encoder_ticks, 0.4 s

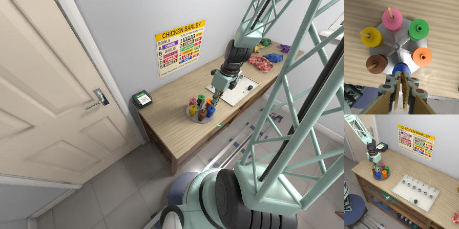R joints 12 24 135 0 21 -47, 534 -108 156, 0 0 -100, 57 -82 0, 4. Torso joints 166. Base. Camera 52 205 736, 58 -4 -81, -7 -100 0
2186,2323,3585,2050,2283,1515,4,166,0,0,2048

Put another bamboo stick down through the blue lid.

2186,2323,3586,2050,2283,1515,20,166,0,0,2048
